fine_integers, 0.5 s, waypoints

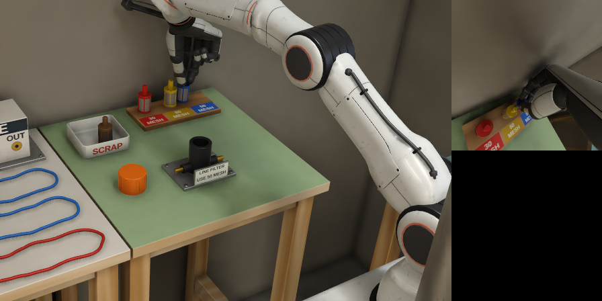R 865 5 80, -1 0 -100, 57 -82 0, 3, tips 21 53 176, 34 79 178, 9 76 178, -14 57 94, -30 56 85. Camera -466 824 873, 68 -49 -54, -54 -84 8
86524,459,8046,-29995,-9331,121,280,2111,5328,17646,3383,7906,17817,918,7569,17793,-1366,5684,9400,-3019,5563,8470

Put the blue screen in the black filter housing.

86556,514,9865,-29995,-9330,124,0,2210,5895,17551,3302,7621,17729,918,7592,17641,-1461,5830,8676,-3018,5671,7906
